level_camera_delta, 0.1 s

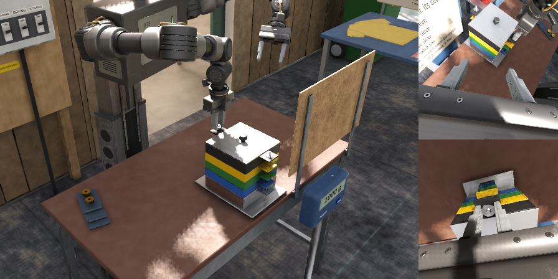R 38 823 1343, 0 100 0, 70 0 71, 23. L 231 650 1531, -22 71 -67, -95 0 31, 71. Base. Camera 1049, 0 55 83, 100 -1 0

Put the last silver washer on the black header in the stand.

R500503500500500500477 L500500500 B500500500
